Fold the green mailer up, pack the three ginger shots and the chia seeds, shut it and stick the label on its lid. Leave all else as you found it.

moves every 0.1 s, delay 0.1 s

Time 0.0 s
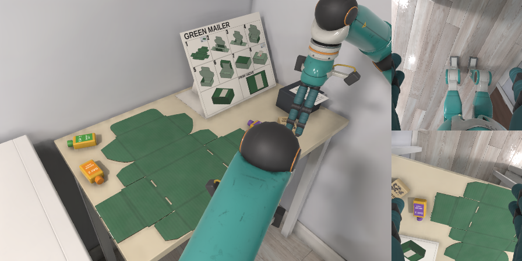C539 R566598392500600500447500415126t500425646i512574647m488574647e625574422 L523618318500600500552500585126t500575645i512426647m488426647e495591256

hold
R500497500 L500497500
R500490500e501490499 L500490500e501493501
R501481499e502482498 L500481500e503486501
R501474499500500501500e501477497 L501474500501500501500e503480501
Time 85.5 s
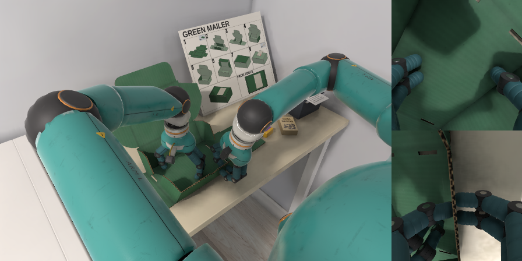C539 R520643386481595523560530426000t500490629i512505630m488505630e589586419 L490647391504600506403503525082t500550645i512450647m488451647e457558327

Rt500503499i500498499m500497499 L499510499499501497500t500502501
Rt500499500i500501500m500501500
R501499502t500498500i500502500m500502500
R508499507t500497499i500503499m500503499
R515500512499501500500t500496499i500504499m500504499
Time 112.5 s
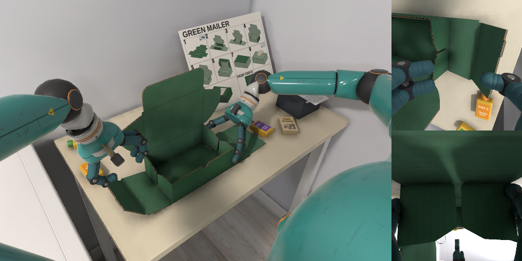C539 R519645413444564447569501428126t500425645i512567648m488576645e619595417 L462615362531591526430541441048t500534630i512468631m488468631e433547274

hold
hold
L493510495502500497500t500498500i500503500m500502500
L486519490504501494500t500489500i500511500m500511500
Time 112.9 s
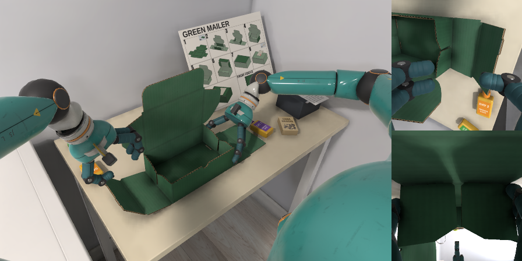C539 R519645413444564447569500428126t500425645i512567648m488576645e619595417 L461614361533590528431544442048t500533629i512468631m488468631e432547272

L483522488505501493500t500498500i500502499m500502499
L483521489505500494500t500490496i500508497m500508497
L484522489505500494500t500497500i500505500m500505500
L486521490504501495500i500504501m500504501
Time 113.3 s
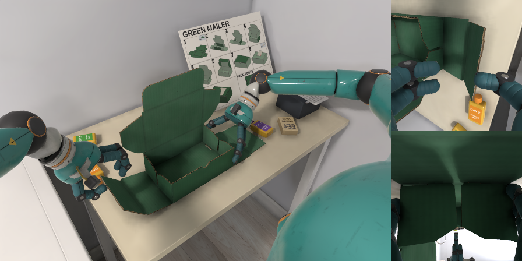C539 R519645413444564447569500428126t500425645i512567648m488576645e619595417 L454622356541584534435554446036t500527629i512474630m488474629e430554265

L492518495500501500500t500499502i500502502m500502502e499504501
L500516501495500506500t500501500i500501500m500501500
L508517507494500508500t500492496i500508497m500508497
L512519509494500508500t500498500i500501500m500501500
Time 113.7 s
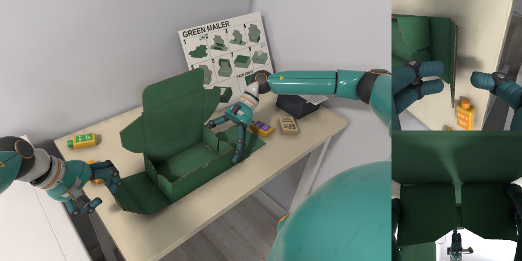C539 R519645413444564447569500428126t500425645i512567648m488576645e619595417 L451630354542584534435554447028t500524629i512479631m488478631e430556264

L514520510495500507500t500496499i500503499m500503499
L515519512496500505500t500502502i500496502m500497502
L514517510i500497501
L510514508t500502501
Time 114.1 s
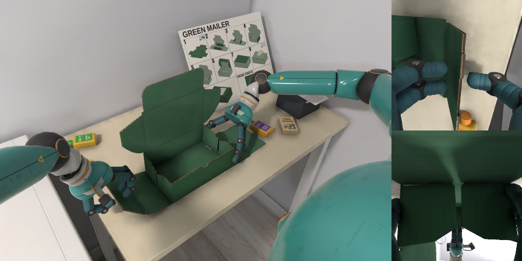C539 R519645413444564447569500428126t500425645i512567648m488576645e619595417 L457639358534590527430543443021t500520628i512482630m488481630e430556275

L509513507
L508512507
L506508504
hold
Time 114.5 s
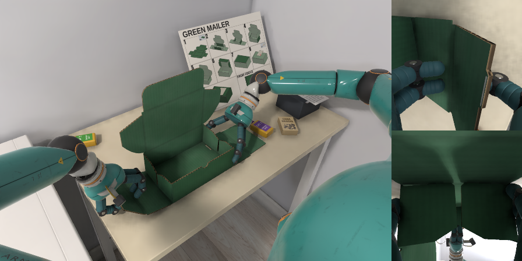C539 R519645413444564447569500428126t500425645i512567648m488576645e619595417 L460644361533591526430542443025t500522629i512479631m488480631e430559281

hold
hold
Lt500495500i500504500m500505500
Lt500494500i500505500
Li500505500m500505500
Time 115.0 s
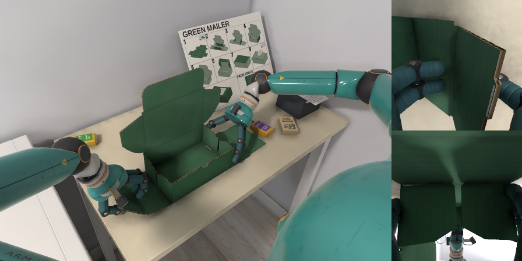C539 R519645413444564447569500428126t500425645i512567648m488576645e619595417 L461645362533591526430543443024t500521629i512480631m488480631e430559281

Lt500497500i500505500m500505500
Lt500498500i500505500m500505500
Lt500498500i500505500m500505500
Lt500497500i500505500m500505500
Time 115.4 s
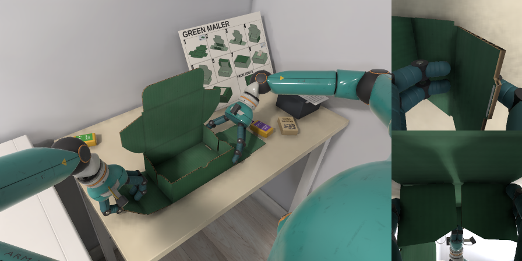C539 R519645413444564447569500428126t500425645i512567648m488576645e619595417 L461645362533591526430543443012t500516629i512486631m488487631e430559281

Lt500496500i500505500m500505500
Lt500496500i500505500m500506500
Lt500496500i500505500
Lt500500499i500500499m500501499
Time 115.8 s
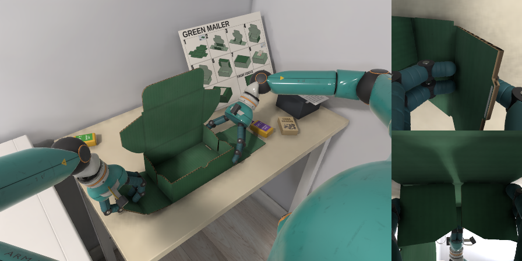C539 R519645413444564447569500428126t500425645i512567648m488576645e619595417 L461645362533591526430543443004t500512630i512491631m488492631e430559281

Lt500493495i500505496m500506495
Lt500486489i500510492m500512491
Lt500482486i500514490m500516488
Lt500484488i500514491m500516489
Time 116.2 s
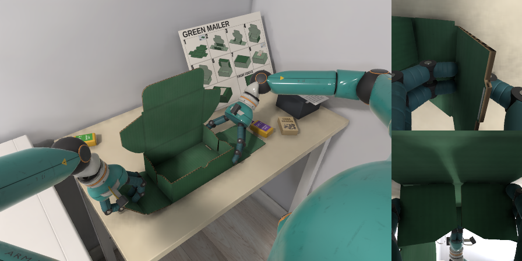C539 R519645413444564447569500428126t500425645i512567648m488576645e619595417 L462645362533590527430543443000t500509628i512493629m488493630e430559281

Lt500484489i500516491m500517489
hold
hold
Lm500517488
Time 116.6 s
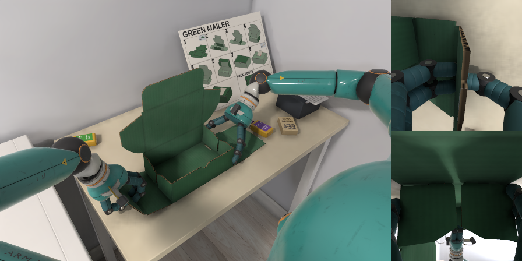C539 R519645413444564447569500428126t500425645i512567648m488576645e619595417 L462645362534590527430543443000t500508628i512494630m488494631e430559281

L499499500499500501500
L503492503497500504500
L508485507496499507500
L511481509495500508500
L514481511494500509500
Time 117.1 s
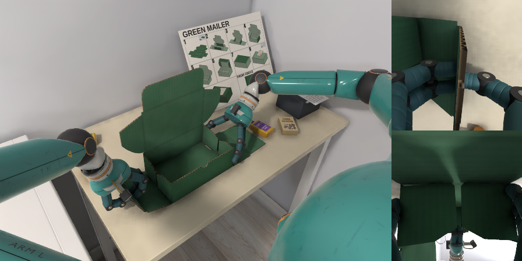C539 R519645413444564447569501428126t500425644i512567648m488576645e619595417 L463642363529593523428537441000t500509628i512494630m488494631e432555284

L515483512493500509500
L517485513493500509500e519480530
L518487514493500509500e522481532
L519489514493500510500
